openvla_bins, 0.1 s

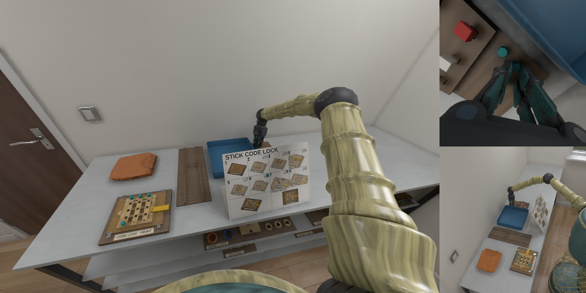R 281 -16 1083, 0 81 59, -59 -48 65, 15. Base. Camera 1501, 0 -80 -60

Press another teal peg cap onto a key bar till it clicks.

127 122 123 128 128 128 0 128 128 128
